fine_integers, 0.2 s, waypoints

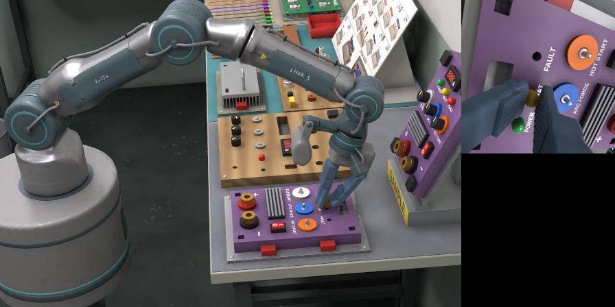R 548 -357 858, -32 9 -94, -90 28 33, 12. Base. Camera 2 -1546 1827, 24 81 -54, 94 -33 -7
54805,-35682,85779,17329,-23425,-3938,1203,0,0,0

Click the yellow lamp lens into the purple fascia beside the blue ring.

54789,-35524,85241,17348,-23428,-3835,708,-12,-25,-2
